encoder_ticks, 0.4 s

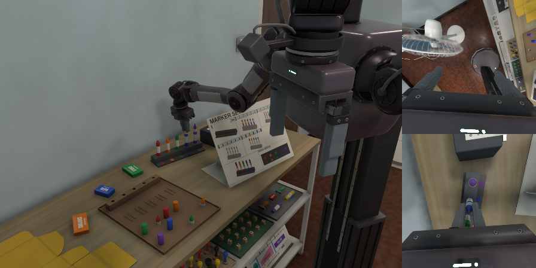R joints 6 35 58 52 -9 -84 98, 231 -748 927, -17 -9 -98, -47 88 0, 14. L joints -2 144 19 105 -84 55 119, 397 343 1416, 0 0 -100, 0 -100 0, 110. Torso joints 922. Base. Camera 670 700 1647, -30 -84 -44, -94 34 -1
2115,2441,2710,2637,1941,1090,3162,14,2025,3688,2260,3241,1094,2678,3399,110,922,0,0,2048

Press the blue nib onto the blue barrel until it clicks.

2116,2441,2706,2628,1944,1098,3162,29,2025,3688,2260,3242,1094,2677,3398,110,922,0,0,2048
